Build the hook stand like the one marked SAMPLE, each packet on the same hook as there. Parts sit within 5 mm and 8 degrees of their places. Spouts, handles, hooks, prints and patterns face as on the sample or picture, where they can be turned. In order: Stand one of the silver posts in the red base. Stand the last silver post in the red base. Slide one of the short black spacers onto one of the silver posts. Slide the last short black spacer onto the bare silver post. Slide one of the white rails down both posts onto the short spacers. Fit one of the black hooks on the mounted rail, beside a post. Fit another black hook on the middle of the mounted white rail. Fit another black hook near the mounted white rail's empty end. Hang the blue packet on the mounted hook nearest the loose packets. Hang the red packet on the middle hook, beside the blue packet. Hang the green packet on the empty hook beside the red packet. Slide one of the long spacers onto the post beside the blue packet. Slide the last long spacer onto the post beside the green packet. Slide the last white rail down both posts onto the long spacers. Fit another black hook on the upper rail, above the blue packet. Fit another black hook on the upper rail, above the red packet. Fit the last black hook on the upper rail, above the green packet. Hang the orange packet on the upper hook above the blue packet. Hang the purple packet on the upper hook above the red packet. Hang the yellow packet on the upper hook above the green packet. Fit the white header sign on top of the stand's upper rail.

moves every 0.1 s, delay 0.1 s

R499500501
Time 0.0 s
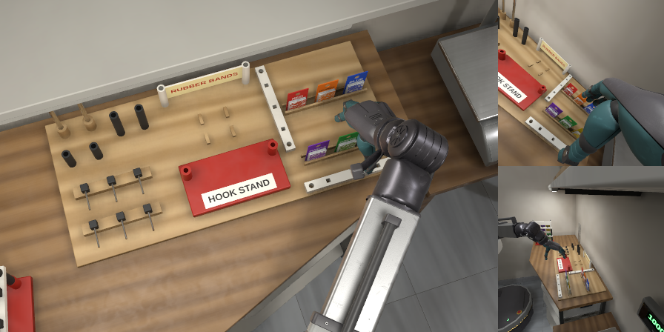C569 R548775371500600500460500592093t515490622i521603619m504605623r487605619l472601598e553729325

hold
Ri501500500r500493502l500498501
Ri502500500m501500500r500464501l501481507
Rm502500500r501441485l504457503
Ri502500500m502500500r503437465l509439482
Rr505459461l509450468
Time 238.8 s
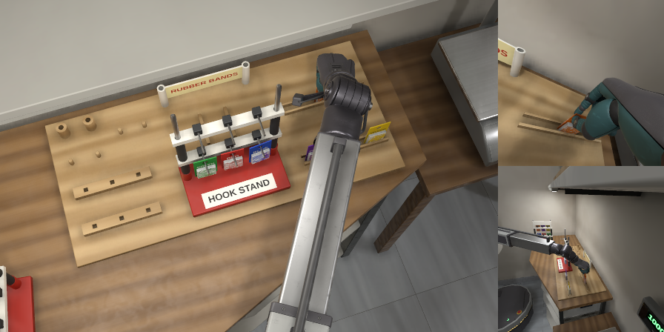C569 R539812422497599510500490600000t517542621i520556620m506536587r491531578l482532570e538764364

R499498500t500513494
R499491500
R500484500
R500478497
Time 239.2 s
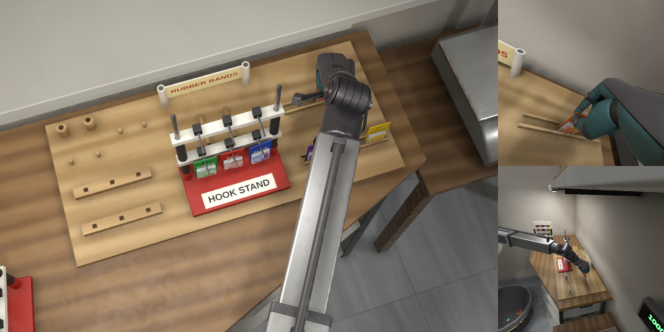C569 R539810422497599510500490600000t517544620i521557620m506537587r491531578l482532570e538762364

R499474493499500500500
R497468484497499499500
R496465473496498499500
R494466465496498499500
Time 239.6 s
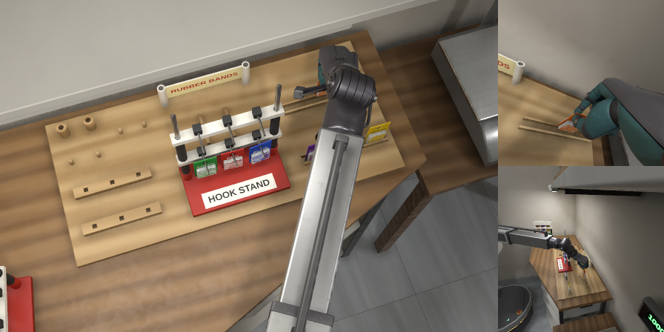C569 R539799418498600508499492600000t517544620i521556620m506537587r491531578l482532570e538752361

R493469461496498499500
R491472460495498500500
R489474458495498500500
R487477457495498499500
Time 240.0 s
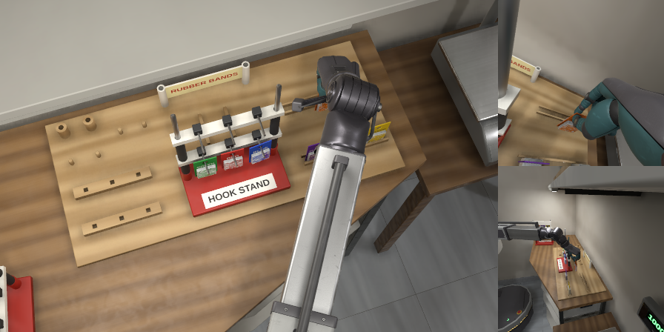C569 R536785401499600502496498600000t517544620i521556620m506537587r491531578l482532570e535739348

R485479456495498499500
R483481457495498499500
R480482458495499499500
R476485459495499499500
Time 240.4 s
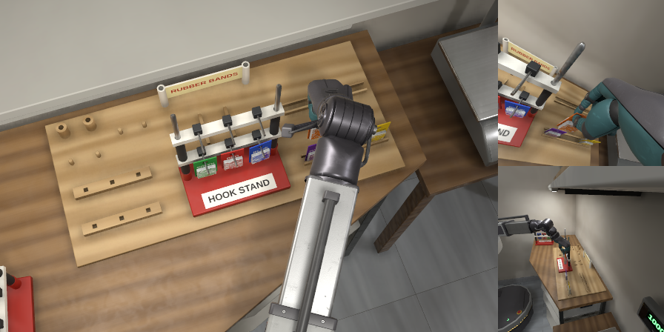C569 R530775382500600496494504600000t517544620i521556620m506537587r491531578l482532570e530729332

R471487461495498499500
R465490470496499499500
R461492480496499499500
R463496496
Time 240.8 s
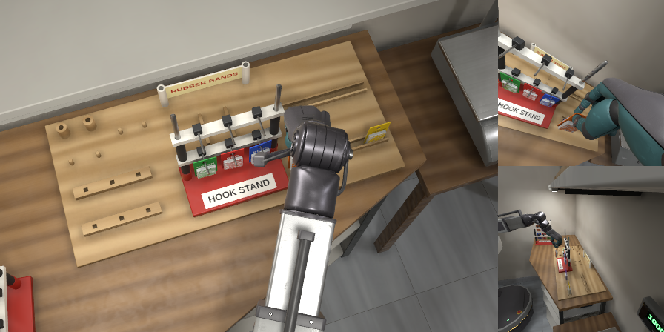C569 R518769365502600491493509599000t517544620i521557620m506537587r491531578l482532570e519724318

R471500510498500500500
R483503515
R492503514
R497502509
